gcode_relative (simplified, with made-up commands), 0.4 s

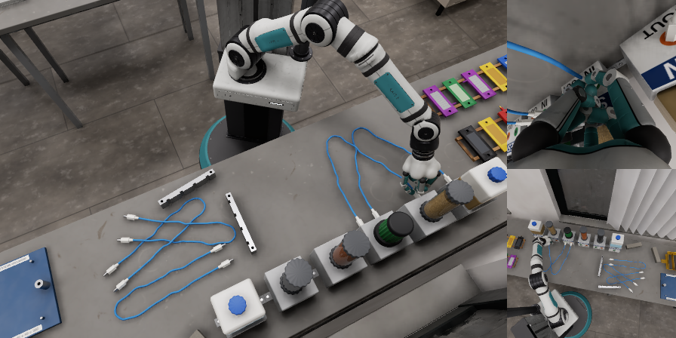R 413 648 61, 39 29 -87, 71 50 49, 22, tips 0 24 108, 7 -13 143, -16 -18 80, 4 -7 126, -11 -14 146. Base. Camera 930 208 1097, -42 -9 -90, -20 98 0

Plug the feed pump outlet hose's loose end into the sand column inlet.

G91 G1 X6.2 Y3.8 Z-0.2 A0.0 B0.0 C0.0 S29.8
